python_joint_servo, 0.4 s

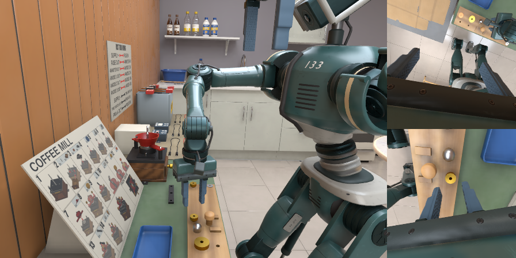R joints 89 5 -110 88 -91 70 -18, 415 38 837, 0 0 -100, 98 18 0, 38. L joints 145 53 -104 101 -51 113 -128, 350 262 1248, 0 0 -100, 0 -100 0, 110. Torso joints 389. Base. Camera 533 688 1224, -16 -95 -26, -99 16 3
right.servo_j([1.547, 0.090, -1.925, 1.530, -1.580, 1.216, -0.311])
right.gripper.move(0.038)
left.servo_j([2.531, 0.923, -1.818, 1.757, -0.892, 1.975, -2.237])
left.gripper.move(0.110)
torso.move(0.389)
base.move(0.000, 0.000, 0.000)

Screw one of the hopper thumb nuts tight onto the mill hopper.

right.servo_j([1.531, 0.075, -1.933, 1.518, -1.595, 1.202, -0.324])
